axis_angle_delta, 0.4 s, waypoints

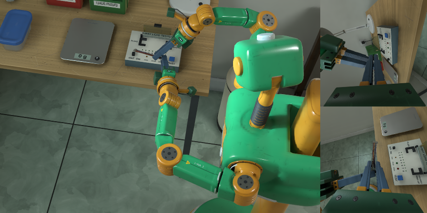R 376 -313 153, 62 16 -77, -15 -94 -31, 13. L 351 -302 145, 20 -94 -27, 13 30 -94, 3. Camera 259 811 1434, 5 -58 -81, -99 -14 4

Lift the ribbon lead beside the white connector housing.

right position: -0.5 0.1 -0.1; rotation: 0.12 0.97 0.22 1.3; gripper: 0.0
left position: 1.2 0.1 0.0; rotation: 0.06 -0.17 0.98 1.4; gripper: 0.0
